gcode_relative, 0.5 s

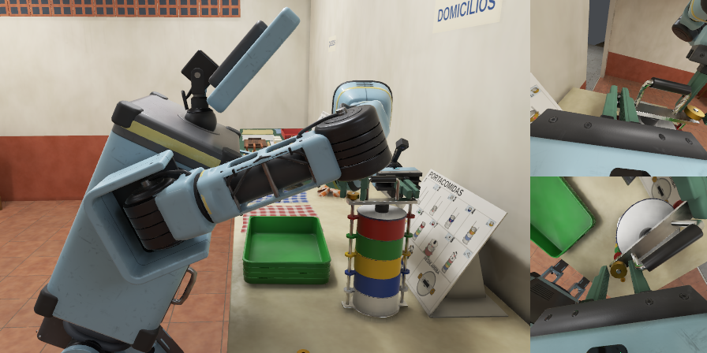R 457 -14 296, 0 0 -100, 87 -49 0, 35. L 595 -16 296, 0 -100 -9, -100 0 0, 7. Base. Camera 189 -928 580, 7 97 -25, 100 -7 0

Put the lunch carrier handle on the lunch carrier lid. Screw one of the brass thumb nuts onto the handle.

T1 G91 G1 X-0.1 Y0.1 Z-2.2 A-0.4 B-0.1 C-5.2 S16.4
T2 G91 G1 X0.0 Y0.0 Z0.0 A0.0 B0.0 C0.0 S4.4
